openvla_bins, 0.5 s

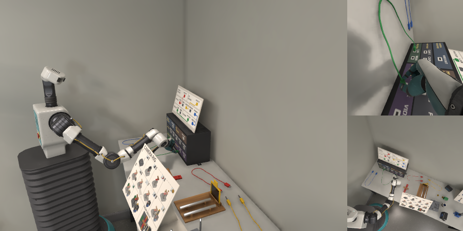R 6 252 1590, 66 61 44, -30 -33 90, 3, tips 15 34 124, 16 59 126, 7 45 62, -10 43 56, -22 42 51. Base. Camera 824, -2 -94 -33

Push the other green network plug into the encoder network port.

126 128 128 128 128 128 0 128 127 128 129 127 127 128 128 128 128 128 128 128 128 128 128 128 128
